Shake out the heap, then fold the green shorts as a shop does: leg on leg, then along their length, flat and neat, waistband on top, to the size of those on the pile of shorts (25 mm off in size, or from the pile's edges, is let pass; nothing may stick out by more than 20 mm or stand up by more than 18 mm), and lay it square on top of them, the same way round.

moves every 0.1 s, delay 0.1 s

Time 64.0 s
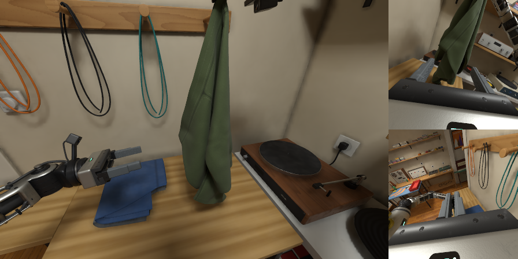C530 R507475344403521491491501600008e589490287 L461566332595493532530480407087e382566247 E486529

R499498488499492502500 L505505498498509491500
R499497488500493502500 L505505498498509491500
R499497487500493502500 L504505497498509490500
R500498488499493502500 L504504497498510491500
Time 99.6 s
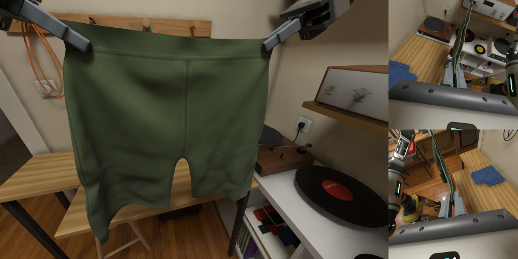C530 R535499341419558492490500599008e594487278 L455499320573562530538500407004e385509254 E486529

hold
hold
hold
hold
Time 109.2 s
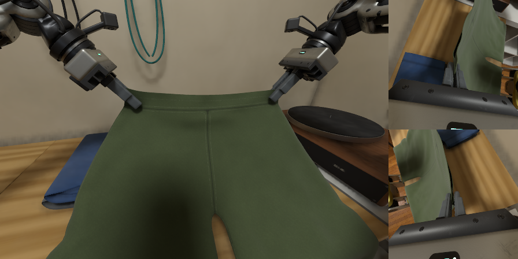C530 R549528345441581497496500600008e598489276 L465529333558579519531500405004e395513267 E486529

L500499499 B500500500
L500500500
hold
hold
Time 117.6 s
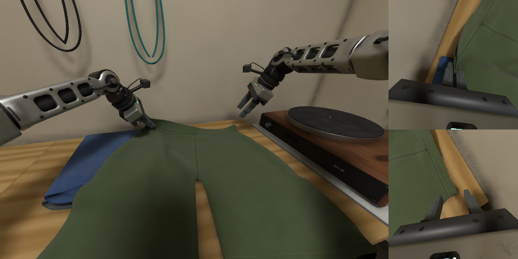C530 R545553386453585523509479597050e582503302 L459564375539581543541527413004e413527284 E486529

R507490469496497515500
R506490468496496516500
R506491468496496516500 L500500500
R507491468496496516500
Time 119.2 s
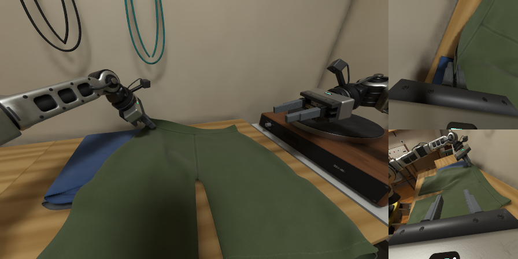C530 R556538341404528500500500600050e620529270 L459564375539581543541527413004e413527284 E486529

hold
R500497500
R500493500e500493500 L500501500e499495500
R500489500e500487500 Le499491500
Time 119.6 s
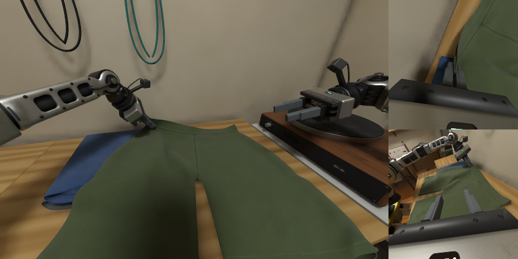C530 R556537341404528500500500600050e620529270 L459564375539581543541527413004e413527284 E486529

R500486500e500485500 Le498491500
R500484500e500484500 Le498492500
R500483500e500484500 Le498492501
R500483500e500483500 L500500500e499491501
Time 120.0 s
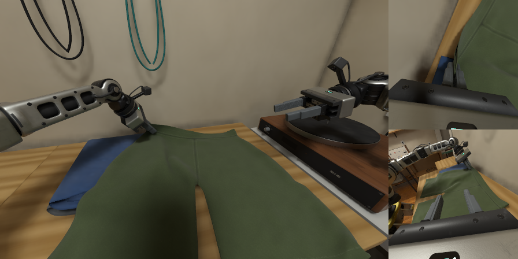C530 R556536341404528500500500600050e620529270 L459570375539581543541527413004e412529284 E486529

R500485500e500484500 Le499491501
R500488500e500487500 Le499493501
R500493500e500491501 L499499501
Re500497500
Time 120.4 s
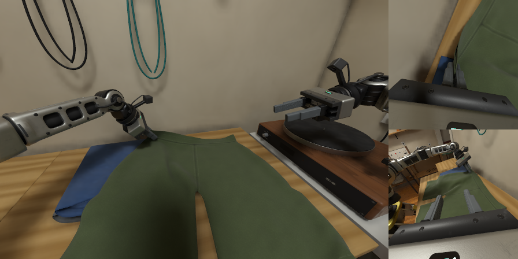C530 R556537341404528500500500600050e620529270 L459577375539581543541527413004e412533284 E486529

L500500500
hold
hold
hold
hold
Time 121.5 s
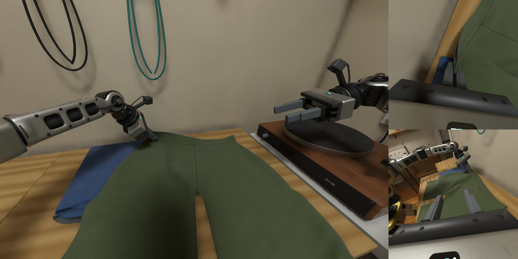C530 R556538340404529501501501600050e621529269 L459577375539581543541527413004e412533284 E486529

R499504498497501498500e501499496
R499504497497502498500e501498497
R498504497497502498500
R497505496497502497500
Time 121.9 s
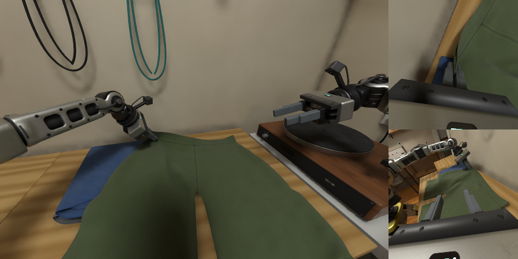C530 R555539339405532502503505600050e621529268 L459577375539581543541527413004e412533284 E486529

R497506496497502497500e502506495
R495506496497502497500e501504498
R494506496497502498500e501505497 Le500500500
R493507496497502498500e501506498
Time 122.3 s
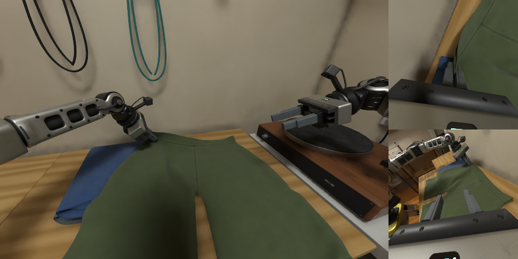C530 R554542338407536503507510599050e622532267 L459578375539581543541527413004e412532284 E486529

R492505496497502497500e501506499
R490507495496502497500e501507501
R488507495497501497500e500508501
R486505495497501497500e500508501
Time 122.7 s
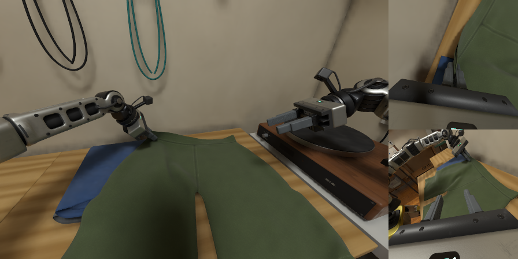C530 R550544336408539504510514598050e622534266 L459577375539581543541527413004e412532284 E486529

R485504495498501497500e499507503 Le501498500
R483505495498501497500e499508505
R482504495498500497500e498507506 Le501503500
R481503494499500497500e498505507
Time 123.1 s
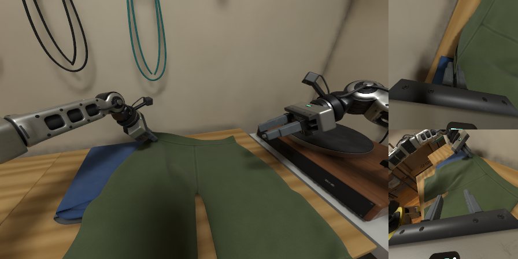C530 R543548333410544503512517598050e622539267 L459578375539581543541527413004e412533284 E486529

R480502494500500497500e498504508
R479501494499500497500e497503508 Le501500500
R479499494500500497500e497501510
R479499492501499496500e497500510
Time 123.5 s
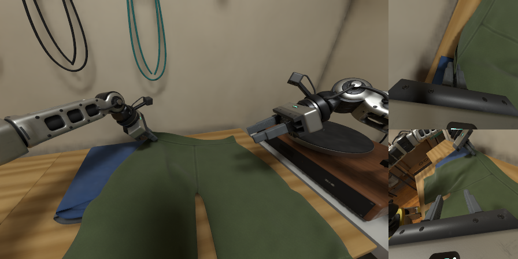C530 R534548331412548502513518598050e620541271 L459578375539582543541527413004e412533284 E486529

R480499492501499496500e497500509
R481499492502500496500e497497509
R481499492502500496500e497496509
R482498492502500497500e496496509
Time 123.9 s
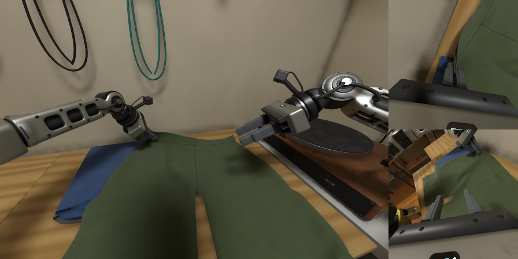C530 R525548327416553503513515598050e619540275 L459578375539581543541527413004e412533284 E486529

R483498492503500497500e497495508
R485498492503500496500e497493508
R487498492503500496500e497493508
R488499493503500497500e497492506 Le501500500
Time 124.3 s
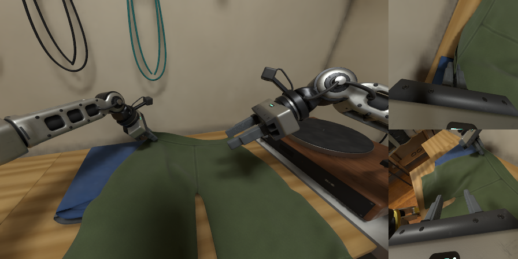C530 R518547324419558505513510599050e617538278 L459578375539581543541527413004e412533284 E486529

R489499493503500497500e496492505
R490499494503500497500e497492504
R491499494503500497500e497492504
R493499495503500498500e498492502
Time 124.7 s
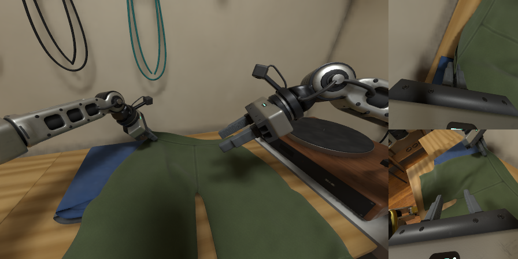C530 R513547321421561508514505599050e616534281 L459578375539581543541527413004e412533284 E486529

R494499495502500498500
R496500496502500498500
R497500497
R497499498501500499500
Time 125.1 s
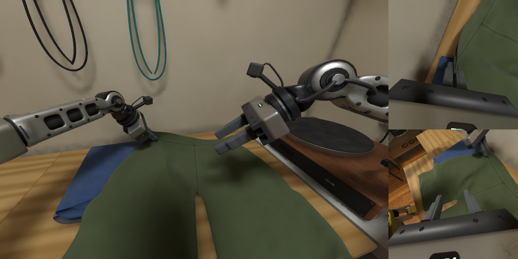C530 R511546319423564510514501599050e615532282 L459577375539581543541527413004e412533284 E486529

R498499499501500499500e499496501
R499500499e500495499
hold
hold
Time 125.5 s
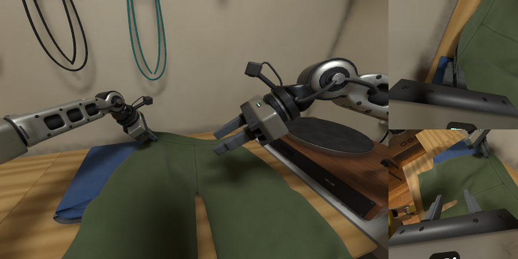C530 R510546319424564511514500599050e614530282 L459577375539581543541527413004e412533284 E486529

hold
hold
R492503495500501499500
R483507489500503497500
R474512483499504496500
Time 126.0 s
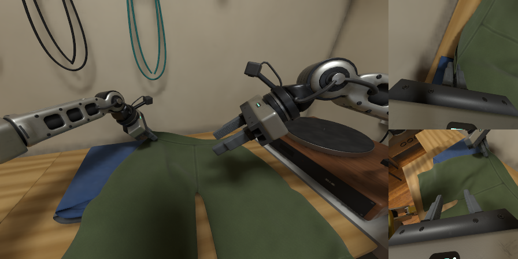C530 R509546318424564511515500599050e614530283 L459577375539581543541527413004e412533284 E486529

R468514479498504496500
R465516477498504495500
R464516476499505495503
R464515476499505496500
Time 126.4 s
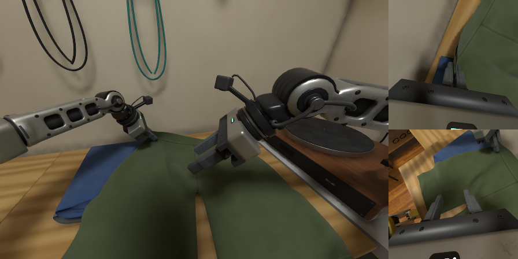C530 R496552310430570514520501598050e605526293 L459577375539581543541527413004e412533284 E486529

R464515477498505496500e454481530
R464516477498505495500e448481529
R465516476498505495500e442484525
R465516476498505495500e439486520
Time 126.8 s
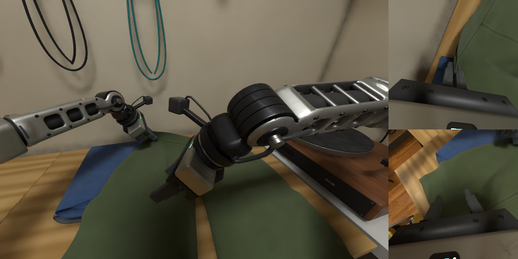C530 R480559299436575517527501596053e585518307 L459577375539581543541527413004e412533284 E486529

R465515477498505495500e437488514
R464515477499505496500e436491509
R465516476499505496500e437494504
R465516476498505495500e437497498
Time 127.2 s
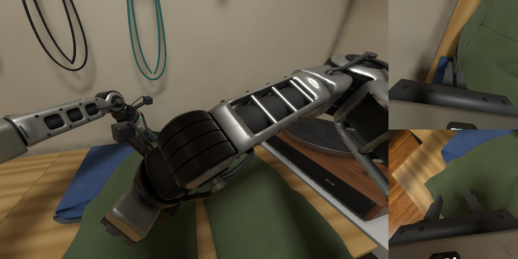C530 R465566289443580520535501594053e558513314 L459577375539581543541527413004e412533284 E486529

R465515476498505495503e440499493
R465515476498504495500e442502488
R466515477499504496500e447503485
R472512481499504497500
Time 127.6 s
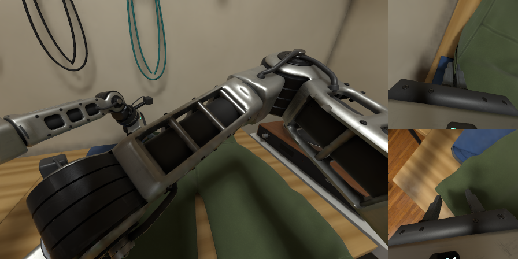C530 R449573279451585522541501591056e532512311 L459577375539581543541527413004e412533284 E486529

R480509486499503498500
R490505493
hold
hold
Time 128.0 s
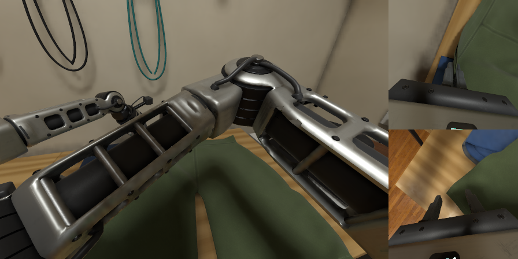C530 R440577273455586523546500589056e518514306 L459578375539581543541527413004e412533284 E486529

hold
R497505501501500499500
R493510501502501499500
R490516501502501499500
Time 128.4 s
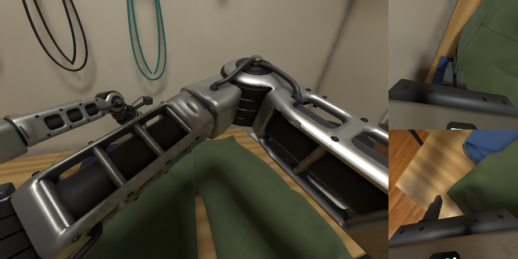C530 R440578273456587523546499589056e517514306 L459578375539581543541527413004e412533284 E486529

R490519502503502498500
R493517502
R496514501
R499510500
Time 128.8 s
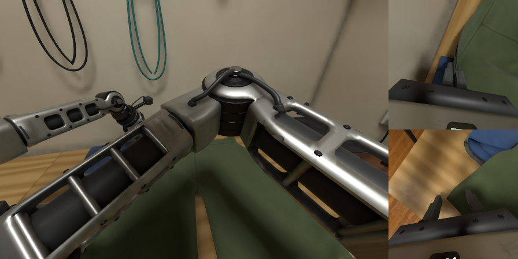C530 R436585274458587527547495588056e512517304 L459578375539581543541527413004e412533284 E486529

R500507500
hold
R500501500
hold
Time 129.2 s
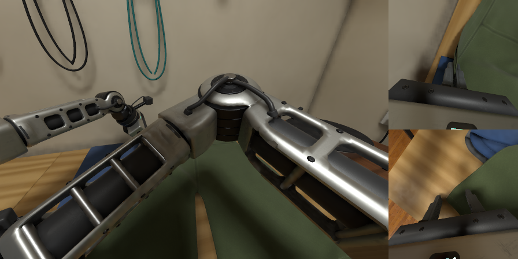C530 R436589274458587527547495588056e511519304 L459578375539581543541527413004e412533284 E486529

hold
R500502500
R500503500
R500503500
hold
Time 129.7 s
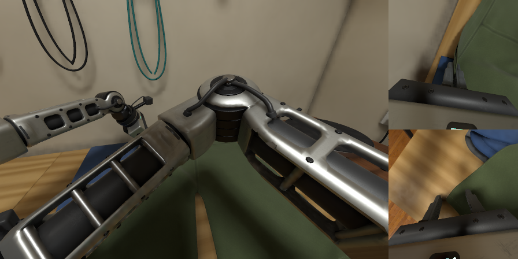C530 R436589274458587527547495588056e511520304 L459578375539581543541527413004e412533284 E486529

hold
hold
R500502500
R500504500
R500505500
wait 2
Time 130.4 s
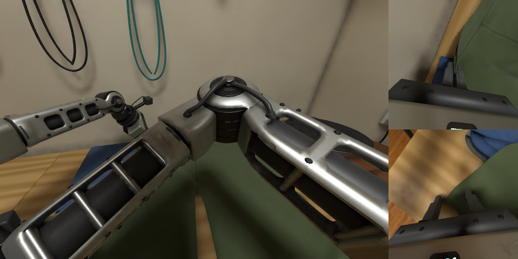C530 R435590274457586527547496588056e511520304 L459577375539581543541527413004e412533284 E486529

R500503500
R500502501500500499493
hold
R501502502500500500489
R501502503
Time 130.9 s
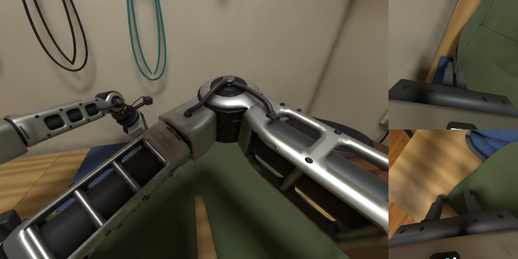C530 R436590274458586527547496588042e511520304 L459578375539581543541527413004e412533284 E486529

R502502503500500500490
R502502503500500499490
R501502502500500499495
R501502503
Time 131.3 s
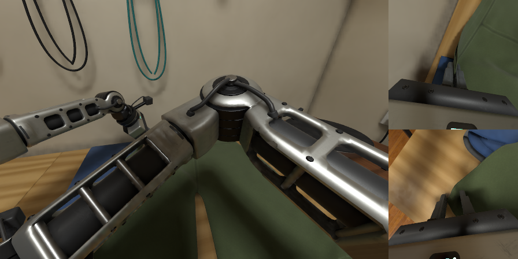C530 R436590275458586527547495588027e512520305 L459577375539581543541527413004e412533284 E486529

R501502502500500500492
R501502502
R501502502499500500493
R502502502
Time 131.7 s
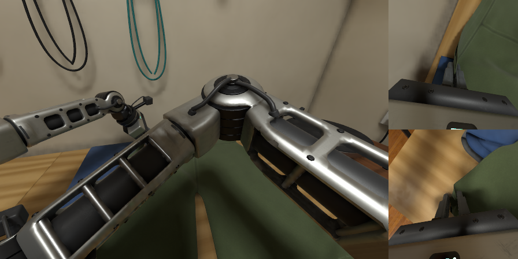C530 R437590276458586528547495588013e512520305 L459577375539581543541527413004e412533284 E486529

R501502502499500500495
R501502502
R501502502
R501502503
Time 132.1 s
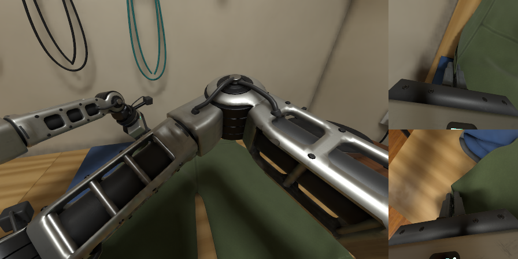C530 R437589277457586527548496588006e513520306 L459577375539581543541527413004e412533284 E486529

hold
R501502501
R501502501500500499495
hold
hold
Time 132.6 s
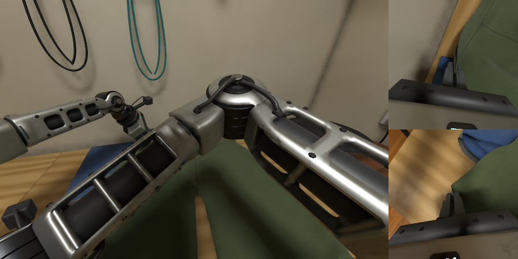C530 R437589278458586527547496588006e514520306 L459577375539581543541527413004e412533284 E486529

R500502500500500500500
hold
hold
hold
R501498500499501500500 L501498501500497500500
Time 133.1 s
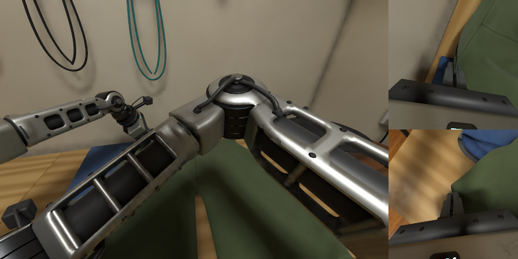C530 R438589278458586528547495588004e514520306 L459577375539581543541527413004e412533284 E486529

R502494500498501500500 L502497501500495500500
R502489500497502501500 L503495501500493500500
R503485500497503501500 L504494501500492499500
R504483500496503501500e509490502 L504493501500491499500
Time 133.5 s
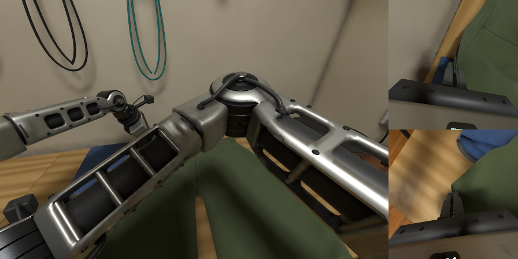C530 R438587278458587526549498587004e516519307 L460576375536582545547526416004e412531284 E486529

R505482501496503501500 L505493501500491500500
R508479501495504501500 L506492502500492500500
R511478500494504501500 L507491502500494500500
R512478501493505501500 L507491502500495500500
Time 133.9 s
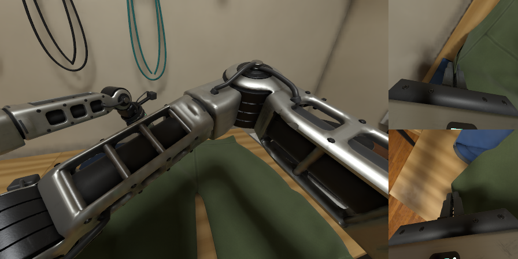C530 R441579278458588523553504584004e521515308 L462573376530581549557526422004e413528284 E486529

R513478501493506501500 L508491502500496499500
R515478501493505501500 L509490502501495499500
R517479501493505501500 L509490502501495500500
R519481501494505501500 L510491502500495500500
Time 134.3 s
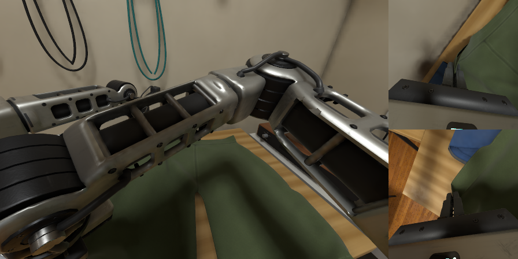C530 R447569278457589517559513579004e529513310 L465569377527581552563526427004e416525285 E486529

R520482501494505501500 L510491502500495500500
R521483501494505501500 L511491502500495500500
R522484501494505501500 L512491502500495500500
R523485501494504501500 L512491503500495499500
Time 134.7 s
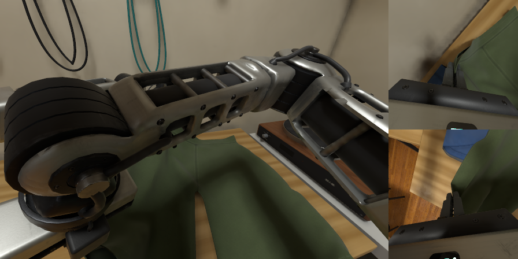C530 R455561279457589512565522573004e539511312 L470565377523581554568526432004e420522286 E486529

R523487502494504501500 L512492502500495499500
R523489502494504501500 L512494502500495500500
R522489501495504501500 L512494502501496500500
R519491501496504500500 L510494502501497500500
